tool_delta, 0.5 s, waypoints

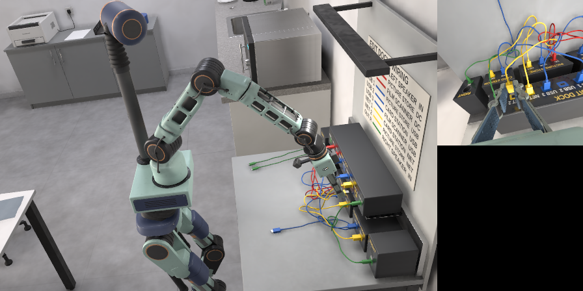R 291 965 1081, 39 92 2, -3 -1 100, 17. Base. Camera 1160, -8 55 83, 99 13 0

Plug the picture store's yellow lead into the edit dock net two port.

R481499516500500500484 B500500500
